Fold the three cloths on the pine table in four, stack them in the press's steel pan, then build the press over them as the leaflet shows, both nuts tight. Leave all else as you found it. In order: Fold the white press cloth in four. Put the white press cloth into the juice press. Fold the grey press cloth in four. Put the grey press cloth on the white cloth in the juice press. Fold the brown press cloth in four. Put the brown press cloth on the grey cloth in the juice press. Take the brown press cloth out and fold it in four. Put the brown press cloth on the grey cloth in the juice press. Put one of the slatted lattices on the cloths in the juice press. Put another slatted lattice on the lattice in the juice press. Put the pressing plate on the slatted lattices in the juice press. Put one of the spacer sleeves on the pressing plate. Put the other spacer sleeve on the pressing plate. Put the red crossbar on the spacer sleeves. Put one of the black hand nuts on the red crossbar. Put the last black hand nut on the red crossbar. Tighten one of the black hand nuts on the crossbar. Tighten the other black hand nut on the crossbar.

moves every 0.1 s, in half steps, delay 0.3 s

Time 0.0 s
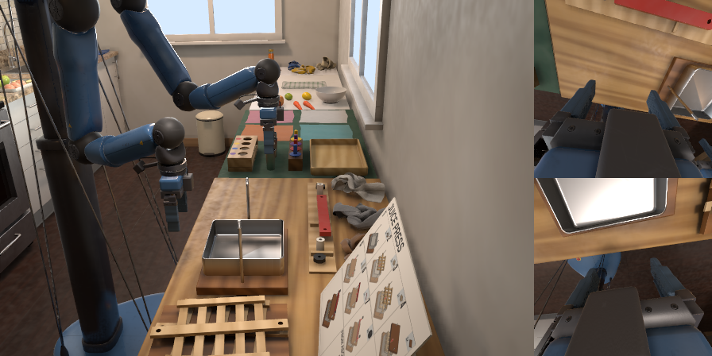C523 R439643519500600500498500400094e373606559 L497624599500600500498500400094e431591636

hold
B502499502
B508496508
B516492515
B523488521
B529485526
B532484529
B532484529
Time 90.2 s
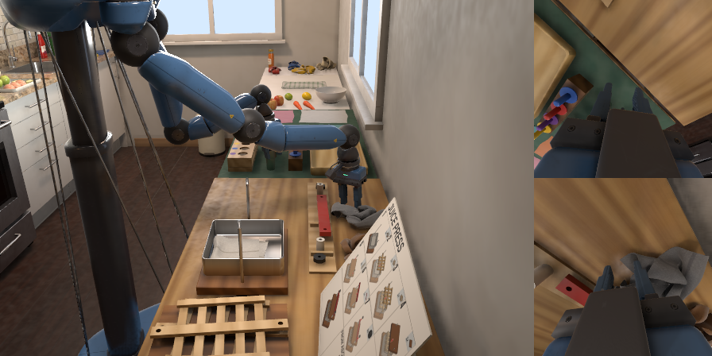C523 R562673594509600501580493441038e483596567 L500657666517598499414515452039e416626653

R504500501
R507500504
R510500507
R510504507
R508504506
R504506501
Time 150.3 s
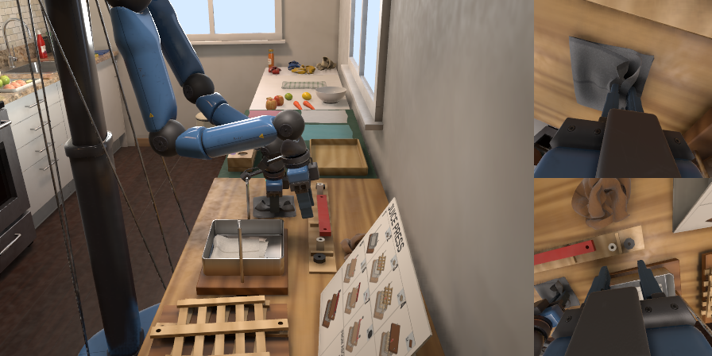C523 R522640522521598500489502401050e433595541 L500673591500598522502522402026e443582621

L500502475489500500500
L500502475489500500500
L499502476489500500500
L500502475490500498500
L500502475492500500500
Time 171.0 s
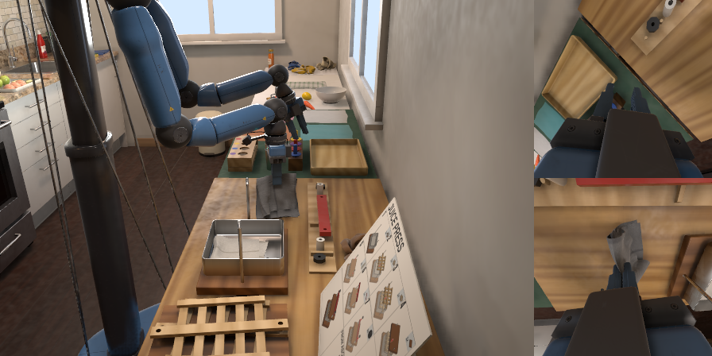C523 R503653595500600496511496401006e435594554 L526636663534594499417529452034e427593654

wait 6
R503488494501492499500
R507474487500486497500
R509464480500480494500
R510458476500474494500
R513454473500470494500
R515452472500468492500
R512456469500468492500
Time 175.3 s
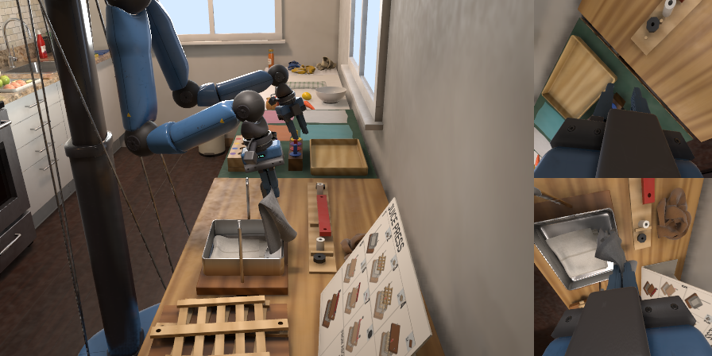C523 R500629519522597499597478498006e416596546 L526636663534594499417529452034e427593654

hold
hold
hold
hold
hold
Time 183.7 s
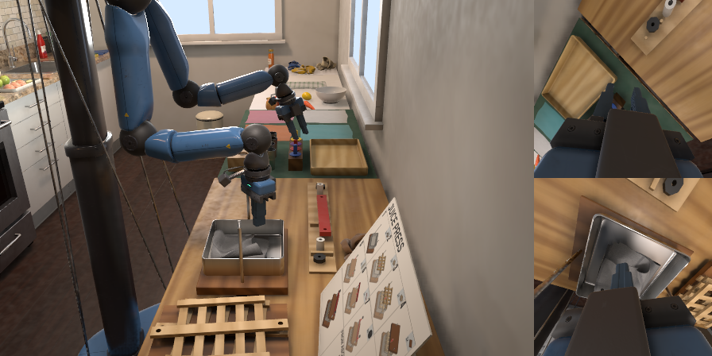C523 R490651526499600500552500415000e413596546 L526637663534594499417529452034e427593654

R464524509499530504500
R469526508500526503500
R476526507500522503500
R483524505500516503500
R490524504500510500500
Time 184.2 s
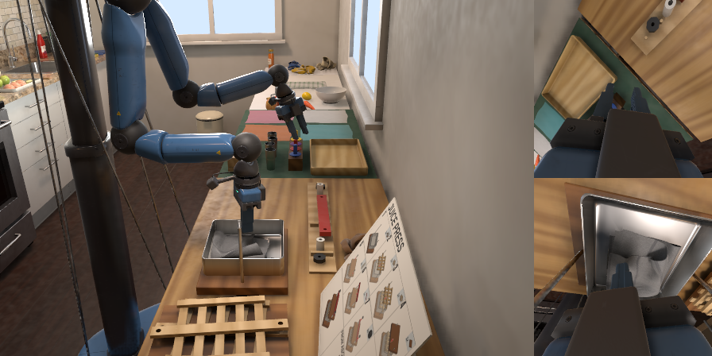C523 R480658528496600500528501404000e405595548 L526636663534594499417529452034e427593654

R494524503500508500500
R497522503500508500500
R503516500
R507510499499502499500
R513506499500502497500
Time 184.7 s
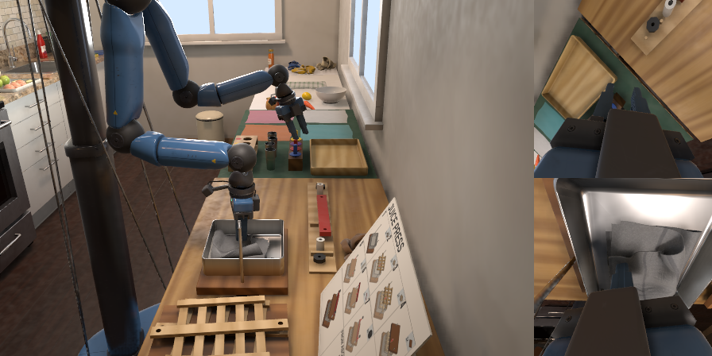C523 R478665529495600500517501401000e404595548 L526637663534594499417529452034e427593654

R518502499500502497500
R521502496500500497500
R521502496500500497500
R517496495500500497500
R513488493500500497500
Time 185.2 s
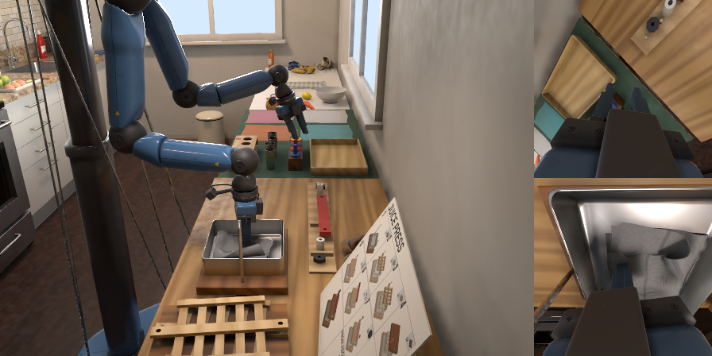C523 R481667529497600500515500401000e407595548 L526636663534594499417529452034e427593654

R509482492500500497500
R503480492500500497500
R502482493
R501488496
R501494499
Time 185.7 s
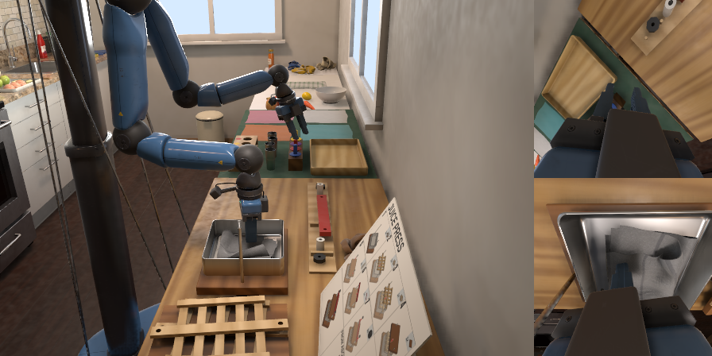C523 R485663527499600500515500401000e408595548 L526637663534594499417529452034e427593654

R501498499
hold
hold
R507500493500502500500
R517500486499504499500
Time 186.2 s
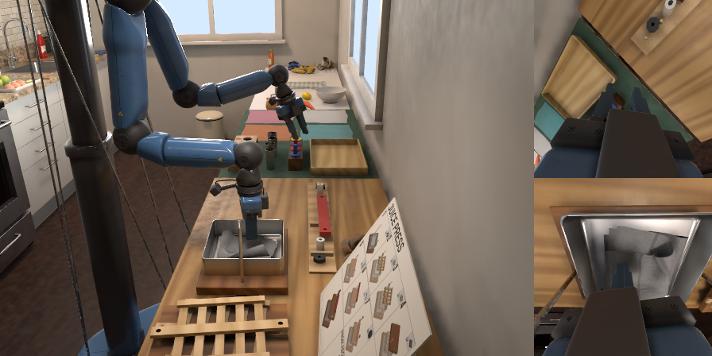C523 R485662526500600500515500401000e408595548 L526637663534594499417529452034e427593654

R523502481500508500500
R526506475500510500500
R522508474500508500500
R517508475500506500500
R510510476500504500500
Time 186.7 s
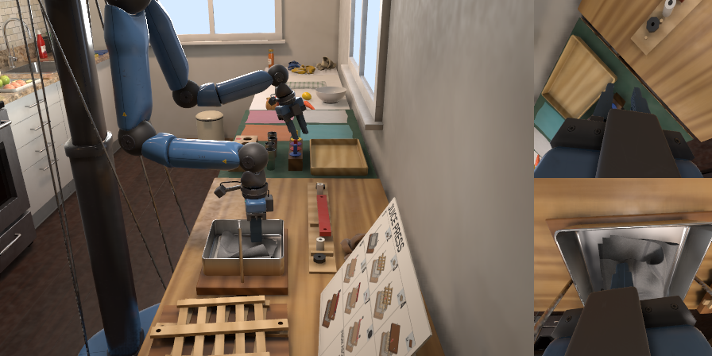C523 R489662523500600500510500401000e412596547 L526636663534594499417529452034e427593654

R505510479
R503506480
R505502479
R505500476
R503500477
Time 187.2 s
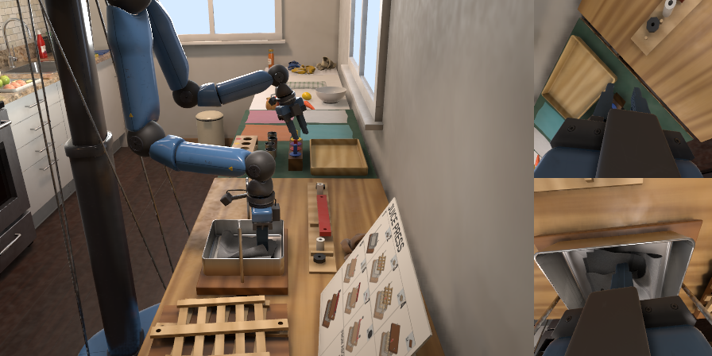C523 R492665516500600500506500400000e418596545 L526637663534594499417529452034e427593654

R502500479
R503500477
R502500476
R502500476
R502500473
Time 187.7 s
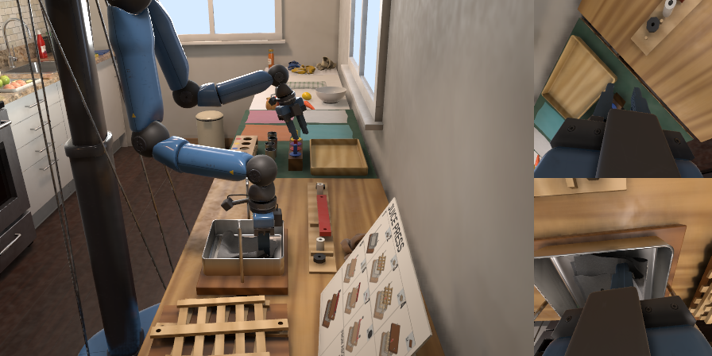C523 R493665510500600500506500400000e421596544 L526637663534594499417529452034e427593654

R503500472
R503500477
R502500484
R502486493
R503472500
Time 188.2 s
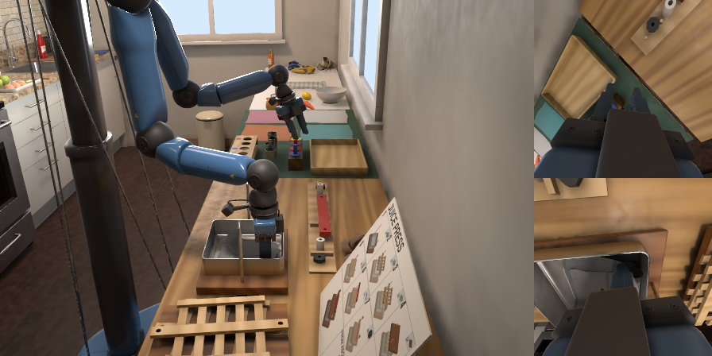C523 R494665503500600500506500400000e425596541 L526637663534594499417529452034e427593654

R501462504
R501460507500500500510
R502462520500500500508
R504468535500500500509
R502474545
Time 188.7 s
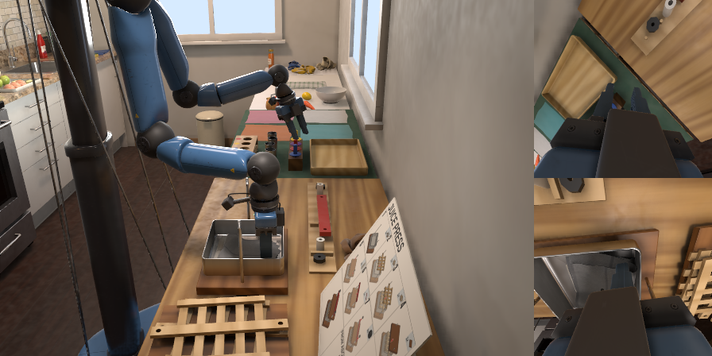C523 R495658502500600500506500400000e425596541 L526637663534594499417529452034e427593654

R502478551500500500510
R502484545
R501490535
R501494518
hold
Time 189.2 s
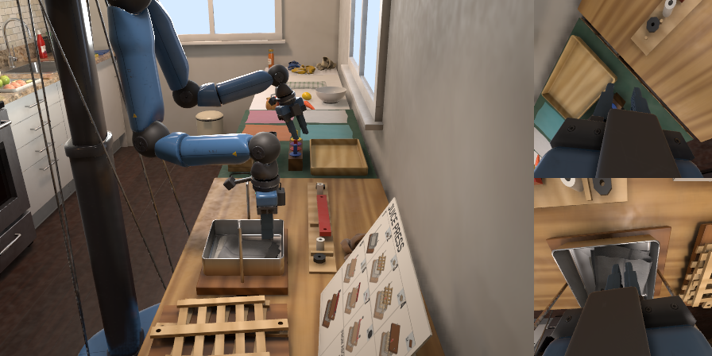C523 R496651514500600499506499400010e421596544 L526637663534594499417529452034e427593654

hold
hold
hold
R518492505501502496504
R541484508500502492510
